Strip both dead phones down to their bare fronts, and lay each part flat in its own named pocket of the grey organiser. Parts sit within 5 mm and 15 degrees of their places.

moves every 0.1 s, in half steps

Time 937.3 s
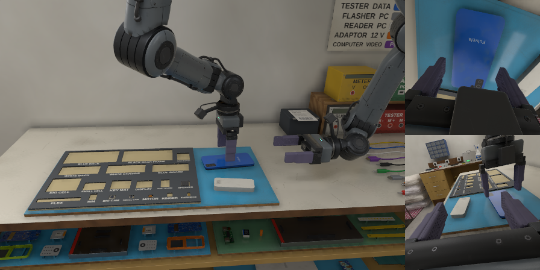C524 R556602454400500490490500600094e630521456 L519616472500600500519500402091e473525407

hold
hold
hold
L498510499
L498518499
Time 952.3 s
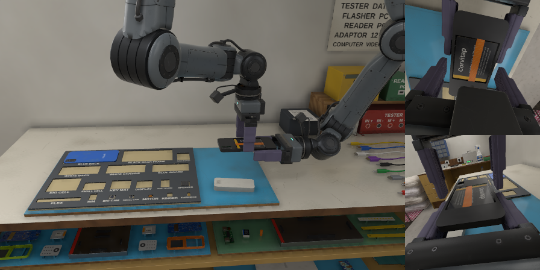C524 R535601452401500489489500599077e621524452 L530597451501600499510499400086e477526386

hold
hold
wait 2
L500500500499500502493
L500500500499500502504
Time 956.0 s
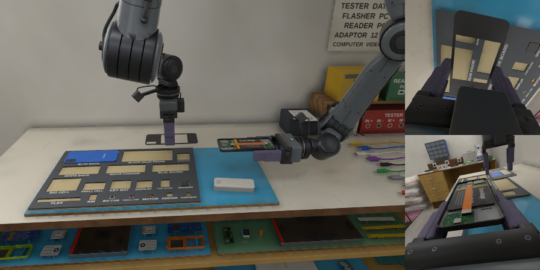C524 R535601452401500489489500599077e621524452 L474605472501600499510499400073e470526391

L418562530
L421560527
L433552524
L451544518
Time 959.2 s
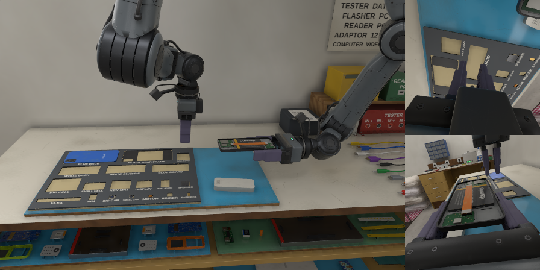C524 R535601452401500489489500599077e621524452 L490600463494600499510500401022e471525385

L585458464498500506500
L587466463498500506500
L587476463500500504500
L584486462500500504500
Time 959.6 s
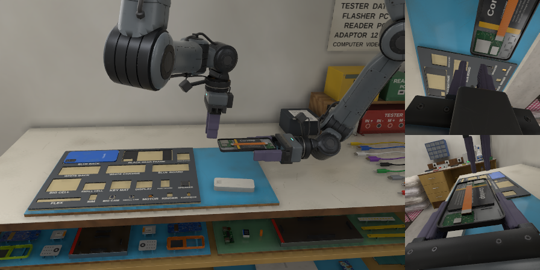C524 R535601452401500489489500599077e621524452 L509593455490600499510500401022e475525380

L578492466498500504500
L560496476498500504500
L537498485
L516500494
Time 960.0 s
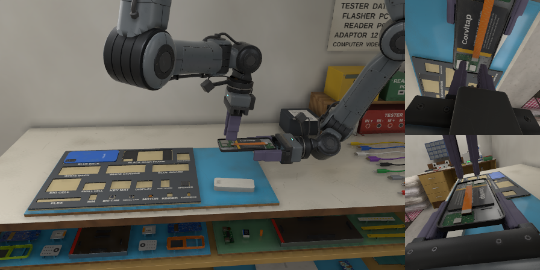C524 R535601452401500489489500599077e621524452 L520592450488599499510500401022e475526383

hold
hold
hold
L499512497
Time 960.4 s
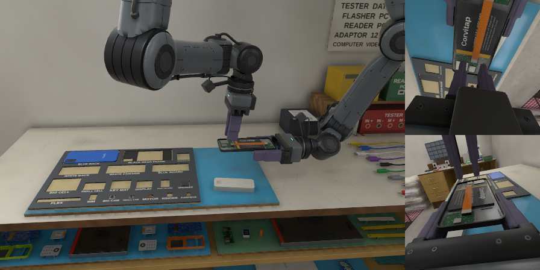C524 R535601452401500489489500599077e621524452 L520593450488599499510500401022e475526383

L500522496
L499522497
L500516500
L500510500
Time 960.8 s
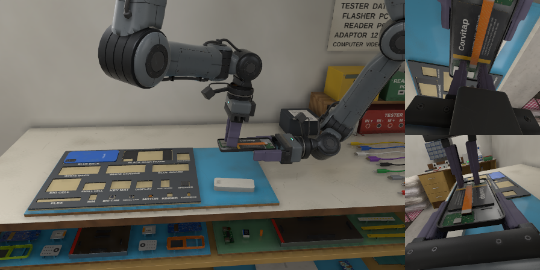C524 R535601452401500489489500599077e621524452 L520597450488599498510500401022e472526385

L500506500
hold
hold
L500500500500502500487
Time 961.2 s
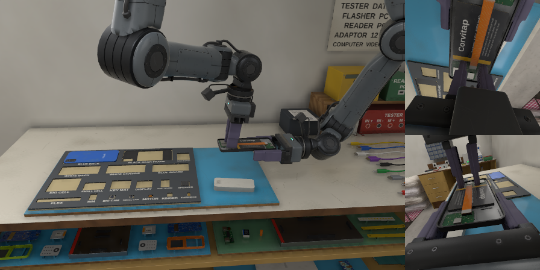C524 R535601452401500489489500599077e621524452 L520598450488599498510500401022e472526386

hold
hold
hold
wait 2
L500500500500500500497
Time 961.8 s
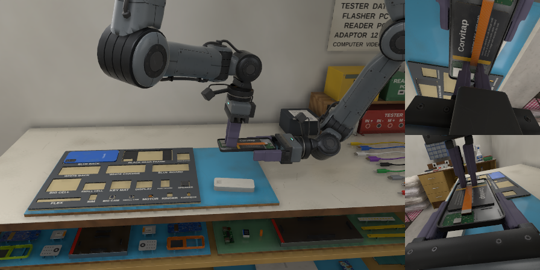C524 R535601452401500489489500599077e621524452 L520598450488599499510500400012e472526386

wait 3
L500496500
L500494500
L500490500
L500490500
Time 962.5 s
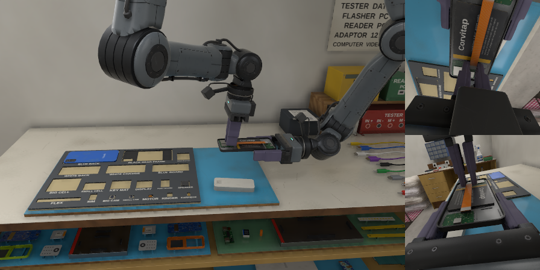C524 R535601452401500489489500599077e621524452 L520596450488599499509500400012e472526385

L500492500
L500494500
hold
L500500500
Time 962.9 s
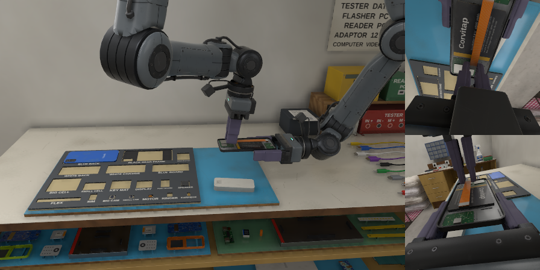C524 R535601452401500489489500599077e621524452 L520595450488599499509500400012e473526384

hold
hold
L498492499
L492484499
L473486493
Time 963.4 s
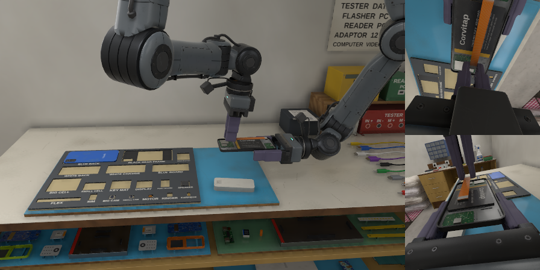C524 R535601452401500489489500599077e621524452 L519593449488599499509500400012e474526383

L450494485
L423500476
L405502473
L397504471
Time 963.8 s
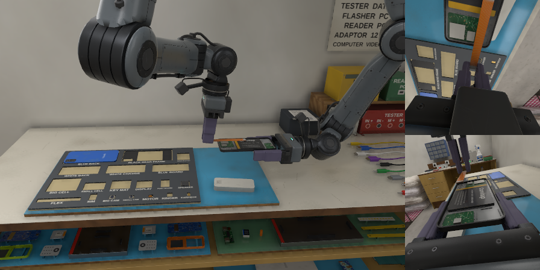C524 R535601452401500489489500599077e621524452 L501593444488599498509500400012e469522372

L397504471
L399508472
L399514472
L399520472
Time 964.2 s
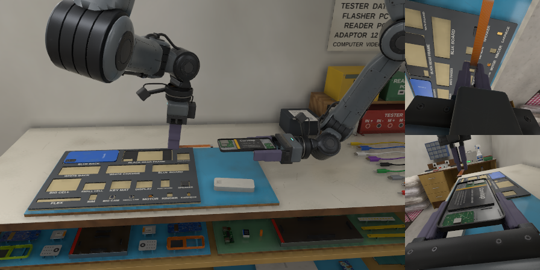C524 R535601452401500489489500599077e621524452 L479595438488599498509500400012e463517362

L401526471
L401528473
L401528473
L401528473e453466487
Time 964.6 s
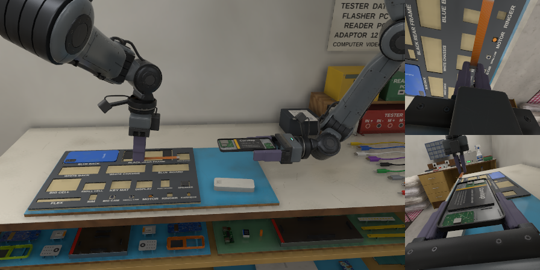C524 R535601452401500489489500599077e621524452 L457602432488599498509499400012e450509359

L401528473e460468487
L401528471
L401526473
L401526473
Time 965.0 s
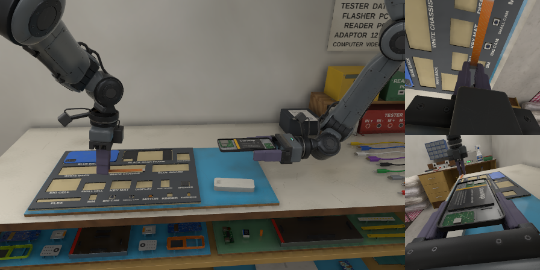C524 R535601452401500489489500599077e621524452 L435608426488599498510499400012e442503357

L402528474
L401528471
L401528471
L403528472
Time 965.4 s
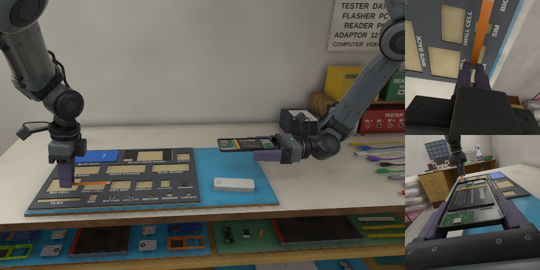C524 R535601452401500489489500599077e621524452 L413614420488599498510499400012e436500360

L406526475
L421526477502500501500
L442524484
L469520491
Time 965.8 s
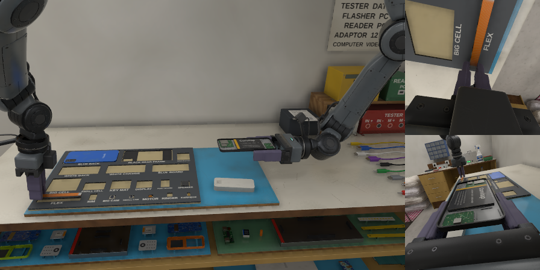C524 R535601452401500489489500599077e621524452 L397620415488599499510500400012e433500365

L488514497
hold
hold
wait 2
L503502499
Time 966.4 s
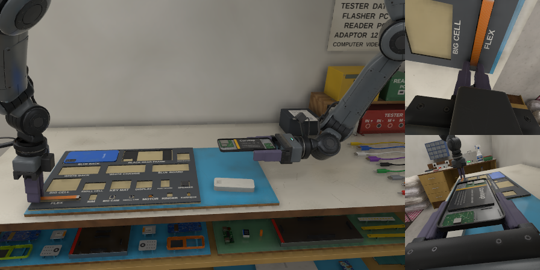C524 R535601452401500489489500599077e621524452 L397621415488599499510500400012e433501366

hold
L503504499
L500504500500500500506
hold
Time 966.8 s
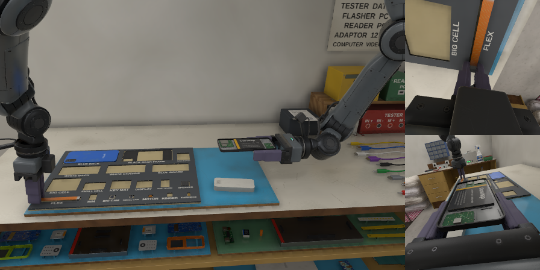C524 R535601452401500489489500599077e621524452 L397621415488599499510500400012e434501367

hold
hold
hold
hold
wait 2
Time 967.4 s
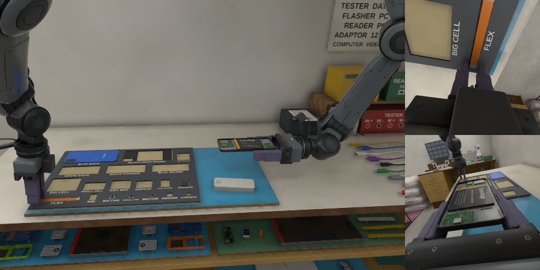C524 R535601452401500489489500599077e621524452 L397621415488599499510500400017e434501367

L504490500500498500500
L512478503500496500500e503496484
L535474510501488498500
L561476515501480498540
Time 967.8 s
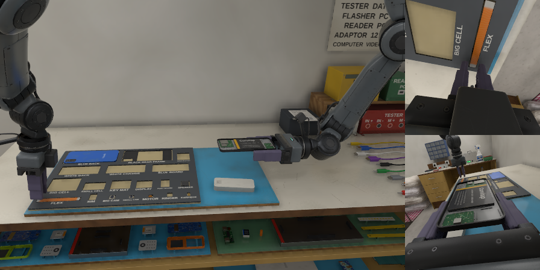C524 R534601452401500489489500599077e621524452 L401618416489599499514500401018e434501363

L583478520501474498540
L596478525501468498540
L601478528503466499540
L602478526503466497540
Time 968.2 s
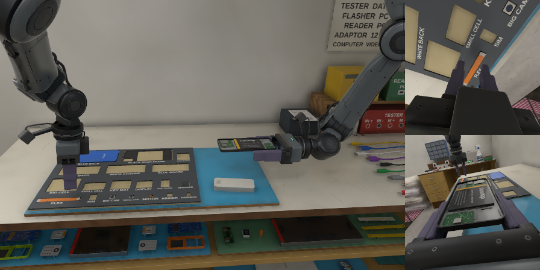C524 R535601452401500489489500599077e621524452 L421613421490599498536501407036e441503358

L603478524502466496540e554530486
L602478526501466498534
L603478529501466498500
L604478527501466498500
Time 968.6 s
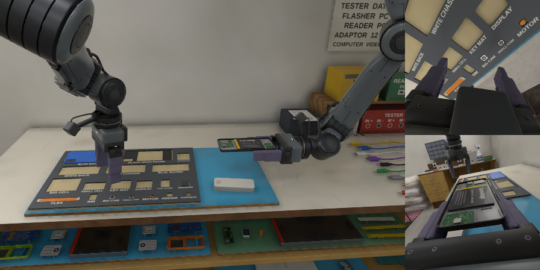C524 R535601452401500489489500599077e621524452 L444608427492600497559502419084e453509355

L602478526503466497500
L602478526503466497500
L602478526501466498500
L603478529501468498500
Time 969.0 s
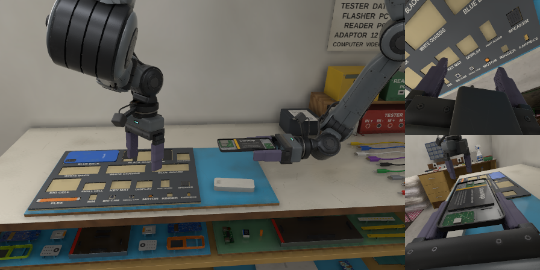C524 R535601452401500489489500599077e621524451 L466602432494600497578502438084e468515355

L603478529503466499500
L601476528503466499500
L602476526502466496500
L603478529502466496500
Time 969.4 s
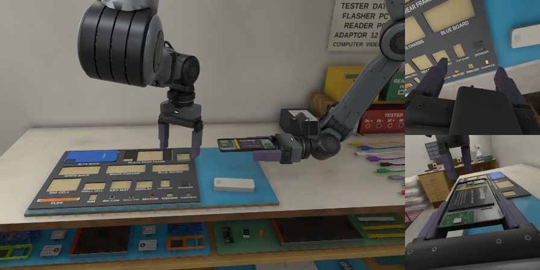C524 R534601452401500489489500599077e621524451 L489597438497600497592502460084e475518357

L603480529503466499500
L603484529503468499500
L604490527503466497500
L606494528502466496500
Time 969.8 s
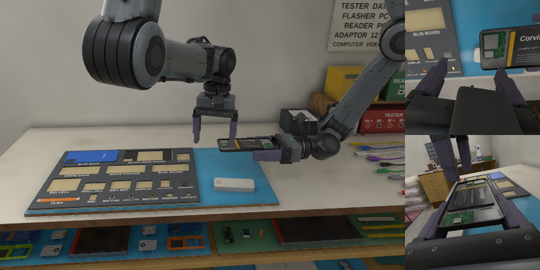C524 R535601452401500489489500599077e621524451 L512594444498600498599502485084e473522367

L601496528502468496500
L594496525503470497500
L568496518501478498500
L543498512501486498500
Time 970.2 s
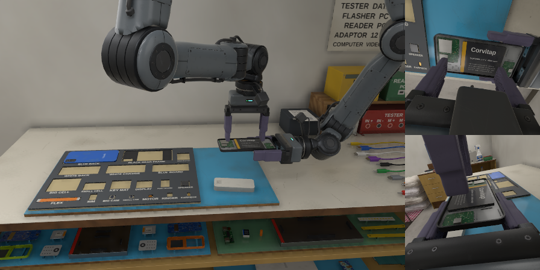C524 R535601452401500489489500599077e621524451 L530593449499600499600501506084e476525379

L522500505
L506500501500498500500
hold
hold
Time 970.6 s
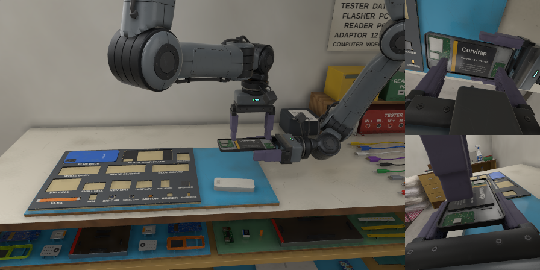C524 R535601452401500489489500599077e621524451 L534593450500600499599500511084e477526381

L499510497
L497520497
L499522497
L501516498
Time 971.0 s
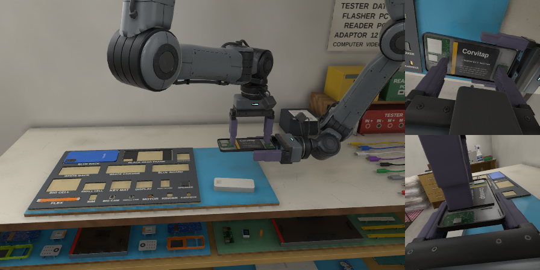C524 R535601452401500489489500599077e621524451 L533596450500600499599500510084e477526381

L500510500
L500508500
hold
hold
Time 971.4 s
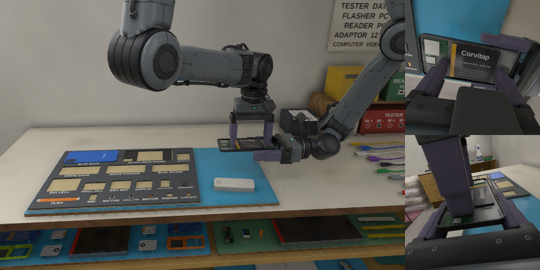C524 R535601452401500489489500599077e621524451 L534598450500600499599500510084e477526381

L500498500500500500487
hold
hold
hold
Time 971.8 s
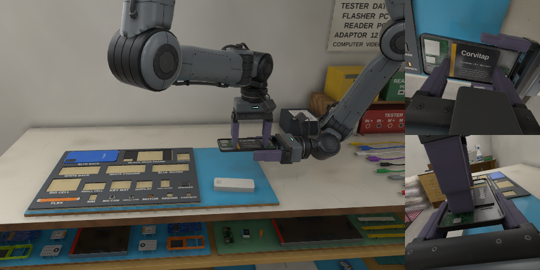C524 R535601452401500489489500599077e621524451 L534598450500600499599500510076e477526381

hold
hold
L500502500500500500494
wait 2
L500494500
L500486500
L498480499
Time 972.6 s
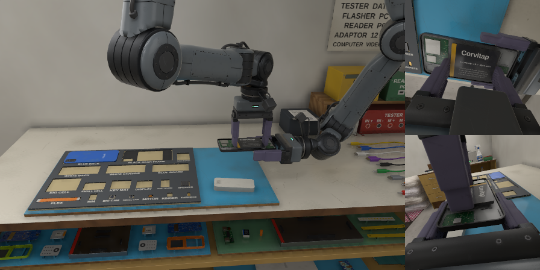C524 R535601452401500489489500599077e621524451 L534597450500600499599500510075e477526381

L494476499
L479480498
L458490495
L430500490
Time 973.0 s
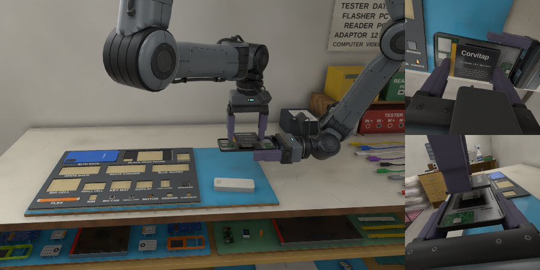C524 R535601452401500489489500599077e621524452 L529593449500600499599500511075e476525377

L407504484
L396504484
L393506485502500501500
L394510488
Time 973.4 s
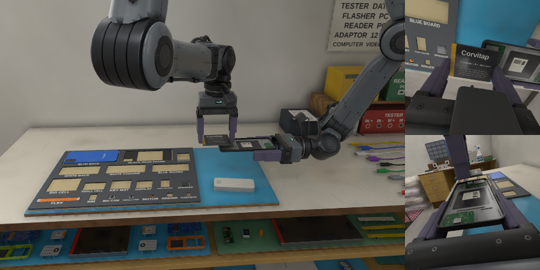C524 R534601452401500489489500599077e621524452 L510593446500600499599500510075e477521363

L393516485
L395522486
L396526484
L393526485
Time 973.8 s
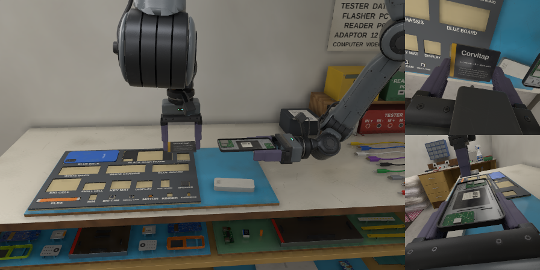C524 R535601452401500489489500599077e621524452 L484598443501600500599499510075e487519357

L394528483e523508516
L396526484
L395526486
L398526485
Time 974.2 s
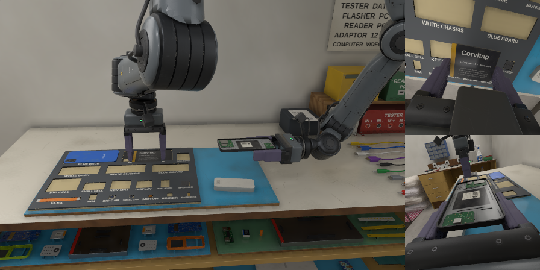C524 R535601452401500489489500599077e621524451 L464604440500600500599500510075e492521362

L397526487
L395526486
L395526486
L398526485
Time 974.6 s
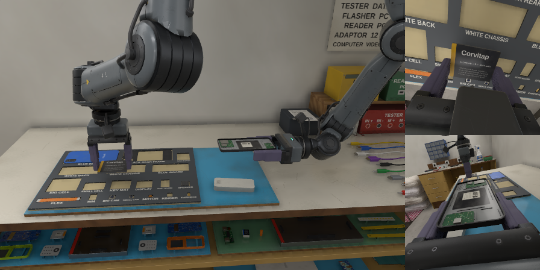C524 R535601452401500489489500599077e621524451 L438610436501600500599499510075e484524370

L398526485
L396526484
L400526486
L416524488
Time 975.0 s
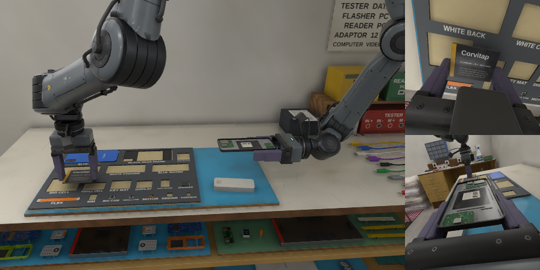C524 R535601452401500489489500599077e621524451 L416617433501600500599499510075e469524377

L439522491
L465518496
L487512499
L498506499
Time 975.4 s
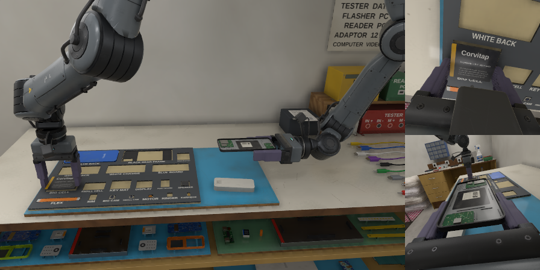C524 R535601452401500489489500599077e621524451 L407621432500600500599500510075e462522381

hold
L500500500500502500500
hold
hold
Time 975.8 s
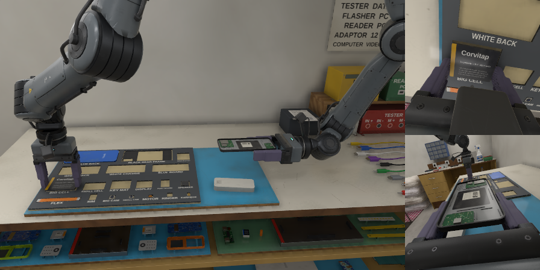C524 R535601452401500489489500599077e621524451 L407621432500600500600500510075e461522381

L501500503
L503502503
L501504503
L500506500500500500510
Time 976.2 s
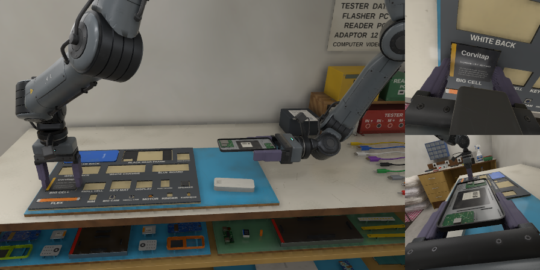C524 R535601452401500489489500599077e621524451 L407622432500600500600500510075e461522381

L500504500500500500506
hold
hold
hold
hold
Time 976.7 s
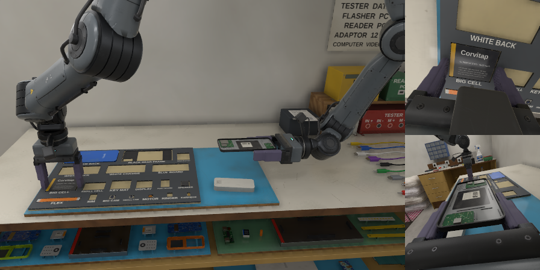C524 R535601452401500489489500599077e621524451 L407622432500600500600500510081e461522381

L504490500
L513478501500504500500
L535474504500512500500
L560474508500520500460
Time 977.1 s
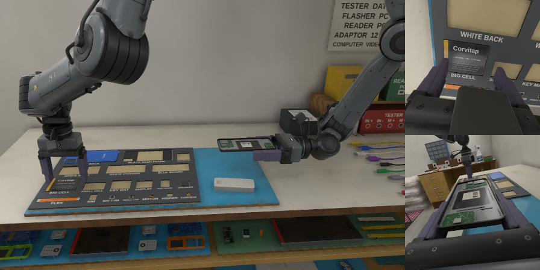C524 R534601452401500489489500599077e621524451 L413617433500600500600500503081e464523378

L585476510500526500460
L599476514499530502460
L605474514497534501500
L605474514498534499460
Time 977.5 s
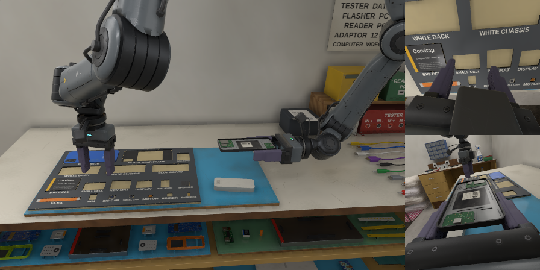C524 R535601452401500489489500599077e621524452 L434611436499600499598501480053e474523370

L605474514500534500460
L603474513500534500470
L603474513498534499500
L602476515498534499500
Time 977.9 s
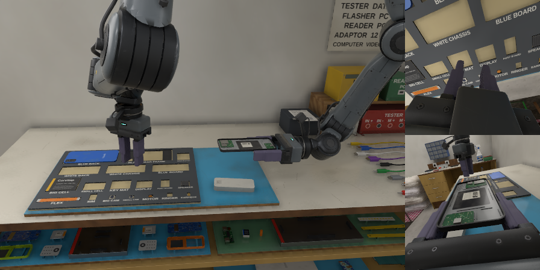C524 R535601452401500489489500599077e621524451 L457606439498600499589501455024e479521362

L604476516498534499500
L605474514500534500500
L605474514500534500500
L603474513498532499500
